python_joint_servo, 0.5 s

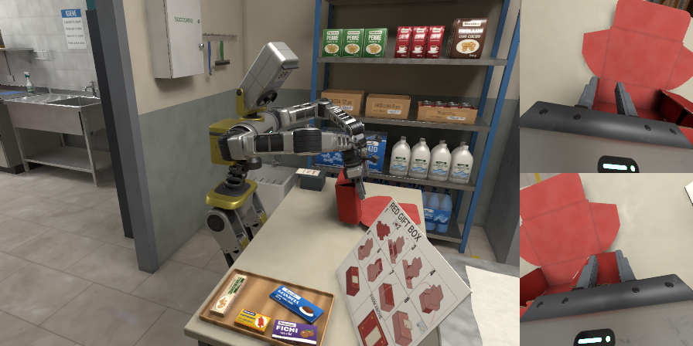R joints 103 15 -108 93 81 -71 80, 507 -23 152, 35 -1 -94, 0 -100 1, 33. L joints 102 49 -106 106 78 -70 59, 507 213 155, 34 0 -94, -1 -100 -1, 33. Torso joints 401. Base. Camera 543 -1261 700, -32 87 -36, 94 35 0
right.servo_j([1.802, 0.270, -1.886, 1.619, 1.418, -1.241, 1.392])
right.gripper.move(0.033)
left.servo_j([1.780, 0.856, -1.851, 1.842, 1.368, -1.230, 1.026])
left.gripper.move(0.033)
torso.move(0.401)
base.move(0.000, 0.000, 0.000)

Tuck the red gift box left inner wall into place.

right.servo_j([1.815, 0.271, -1.880, 1.617, 1.432, -1.248, 1.384])
left.servo_j([1.793, 0.856, -1.846, 1.840, 1.382, -1.241, 1.020])
torso.move(0.375)
